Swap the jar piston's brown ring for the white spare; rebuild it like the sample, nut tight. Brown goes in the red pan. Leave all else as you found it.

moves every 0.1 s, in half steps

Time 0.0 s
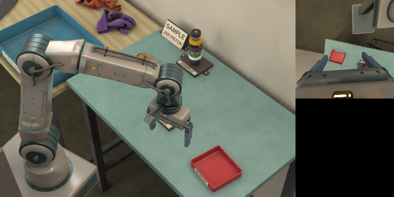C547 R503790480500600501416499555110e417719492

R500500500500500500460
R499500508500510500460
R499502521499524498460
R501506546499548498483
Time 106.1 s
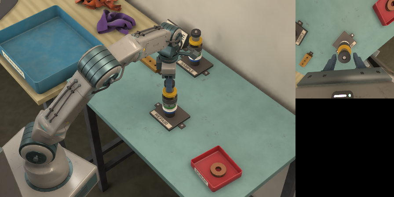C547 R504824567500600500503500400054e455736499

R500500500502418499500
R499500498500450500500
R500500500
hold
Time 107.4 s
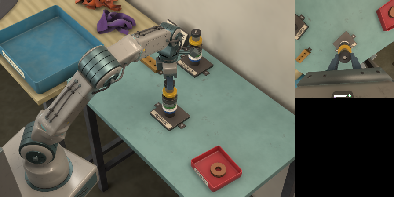C547 R504824567500600500505500400037e455735499

R499500498501620502500e478486521
R499500498501620502500
R499500498503620500500
R500500497502620499500
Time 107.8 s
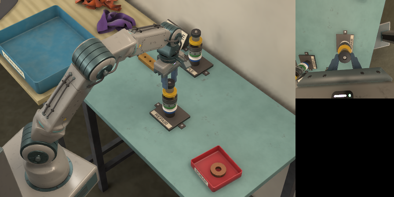C547 R504824567500600500424500436037e450733504

R500500497500620500500
R500500497500620500500
R499500498500620500500
R499500498500620500500
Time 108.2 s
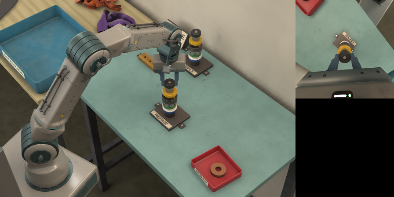C547 R504824567500600500401500513037e446731509

R499500498502620499500e486496514
R499500498502620499500
R500500497503620500500
R500500497501620502500
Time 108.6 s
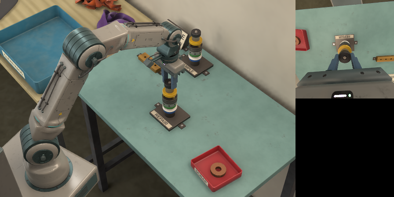C547 R504824567500600500435500576037e443730513

R499500498501620502500
R499500498501620502500
R499500498500620500500
R499500498502620499500
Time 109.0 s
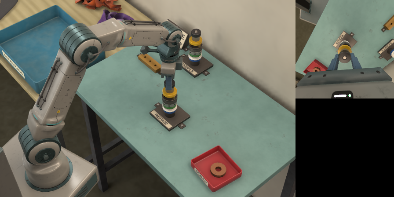C547 R504824567500600500523500597037e440730517

R499500498502620499500
R500500497502620499500
R500500497502620499500
R500500497502620499500e491498510
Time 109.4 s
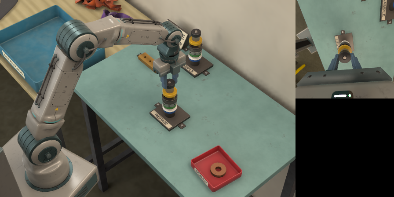C547 R504824566500600500588500548037e438730521

R500500497502620499500
R500500497502620499500
R502500499500622500500
R502500499500618500500
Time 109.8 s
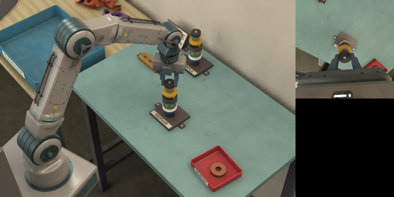C547 R504824566500600500594500467037e436730524

R502498499500604500500
R502498499500584500500
R502498499500550500500
R502498499500520500500
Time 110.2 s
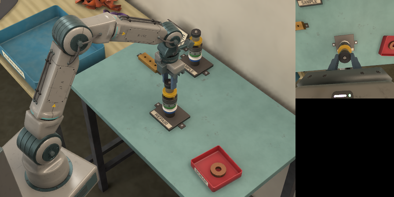C547 R504824566500600500560500420037e434730527

hold
hold
R500498497500500500518
hold
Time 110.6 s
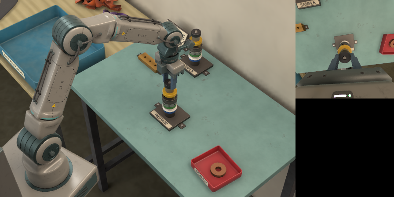C547 R504824566500600500559500419045e434730527

hold
hold
R501502502500494500500
R500500500500470500500
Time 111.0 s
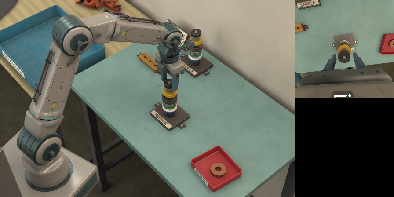C547 R504823566500600500559500420055e434730527

R500500500500440500500
R500500500500410500500
R500500500500392500500
R500500500500384500500e514498476
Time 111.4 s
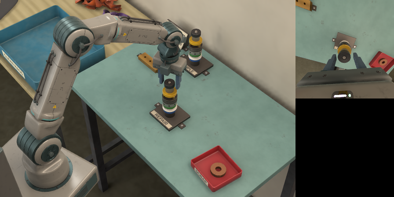C547 R505824566500600500593500463055e435730525

R498500501500382500500
R500500500500382500500
R500500500500382500500
R500500500500382500500
